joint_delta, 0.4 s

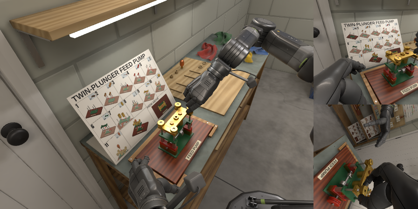R joints 111 55 -88 126 75 -58 0, 476 -122 168, 44 -14 -89, 35 94 3, 9, tips 15 30 124, 16 64 125, 6 45 63, -10 42 56, -22 42 51. L joints 82 60 -66 105 105 -45 20, 519 138 152, -13 -60 -79, -89 43 -18, 96, tips 15 12 123, 21 -106 124, 4 -106 125, -13 -107 122, -28 -104 102. Torso joints 195. Base. Camera 426 362 610, 26 -71 -65, -96 -28 -8

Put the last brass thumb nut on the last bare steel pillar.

R494501498502492503502503t500498500i500502500m500499500r500499501l500500500 B500500500
